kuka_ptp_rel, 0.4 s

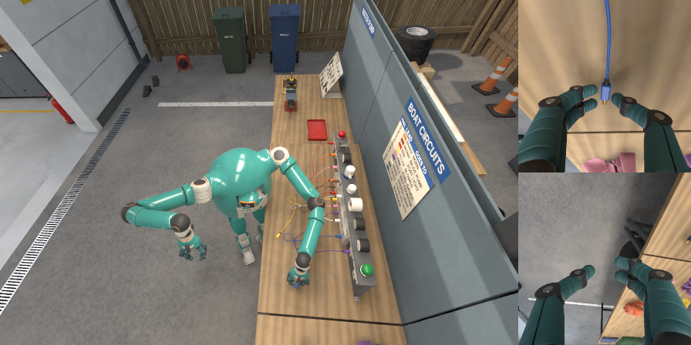R joints 125 109 -80 126 110 -100 -27, 341 -369 1155, 21 -9 -97, 33 94 -2, 28, tips 0 -23 145, 12 22 147, -12 22 147. L joints 83 27 -65 64 74 -75 -80, 586 17 834, 12 -17 -98, 68 73 -4, 19, tips 0 18 144, 12 -18 146, -12 -18 146. Torso joints 466. Base. Camera 827 -228 2197, -57 24 -78, 46 88 -7

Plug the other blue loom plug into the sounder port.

R: PTP_REL {A1 -0.05, A2 -0.12, A3 -0.05, A4 -0.11, A5 -0.05, A6 0.04, A7 -0.02}
L: PTP_REL {A1 -1.36, A2 -1.28, A3 -0.34, A4 -2.55, A5 -0.39, A6 1.78, A7 -2.71}
L: GRIP(22.9)
L: SET_thumb({thumb_x 0.0, thumb_y 4.1, thumb_z 2.3})
L: SET_index({index_x 0.0, index_y -2.6, index_z 1.2})
L: SET_middle({middle_x 0.0, middle_y -2.6, middle_z 1.2})
